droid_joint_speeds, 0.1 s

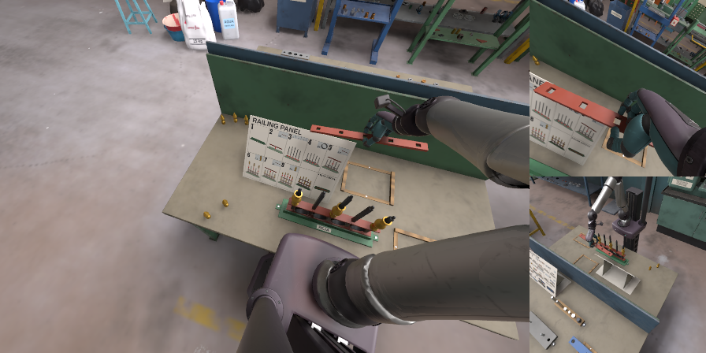R joints 30 11 30 112 22 30 -20, 510 55 334, -13 24 -96, 99 11 -10, 12, tips 18 26 108, 17 66 109, 5 40 64, -10 43 56, -22 42 51. Torso joints 728. Base. Head 25 62. Camera 7 181 834, 42 20 -89, 42 -91 0

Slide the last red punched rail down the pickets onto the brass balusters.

[0.00, 0.00, 0.00, 0.00, -0.01, 0.00, 0.01, 1.00, 0.000, 0.000, 0.000, 0.000, 0.000, 0.000, 0.000, 0.000, 0.000, 0.000, 0.000, 0.000, 0.000, 0.000, 0.000, 0.000, -0.220, -0.017, 0.00, 0.00, 0.00]
